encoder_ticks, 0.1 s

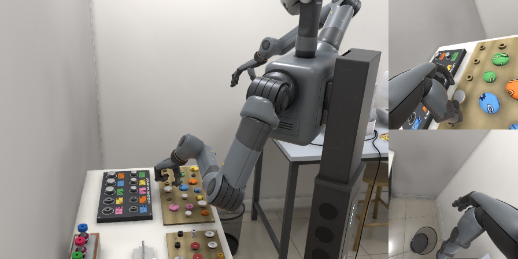R joints 18 140 -52 123 -34 14 156, 444 -413 306, 0 0 -100, 100 0 0, 96, tips 17 -13 122, 29 106 123, 6 107 125, -18 107 121. L joints 3 36 -46 112 -6 -68 63, 480 142 37, 0 0 -100, -100 -8 0, 21, tips 17 -20 108, 26 -72 109, 6 -44 75, -13 -40 67. Torso joints 690. Base. Camera -337 1243 818, 50 -78 -37, -84 -54 2
2258,3638,1456,3442,1663,2207,3820,96,17,-13,122,29,106,123,6,107,125,-18,107,121,2088,2455,1523,3327,1981,1276,2759,21,17,-20,108,26,-72,109,6,-44,75,-13,-40,67,690,0,0,2048

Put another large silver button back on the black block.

2258,3638,1457,3442,1664,2208,3820,96,17,-13,122,29,106,124,6,107,125,-18,107,121,2093,2459,1516,3318,1982,1284,2769,22,17,-20,108,27,-72,109,6,-44,75,-13,-40,67,689,0,0,2048
